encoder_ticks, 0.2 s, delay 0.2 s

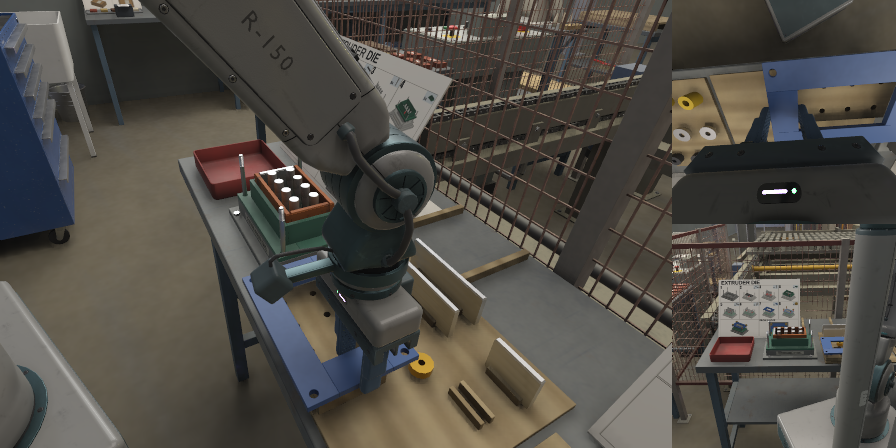R joints 59 19 23 123 -13 40 -7, 367 -260 65, -1 -1 -100, 36 93 -2, 40. Torso joints 504. Base. Camera 143 -404 427, 64 51 -57, 64 -76 3
2722,2265,2305,3449,1903,2501,1973,40,504,0,0,2048

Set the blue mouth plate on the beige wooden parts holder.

2730,2276,2307,3451,1913,2490,1960,26,504,0,0,2048
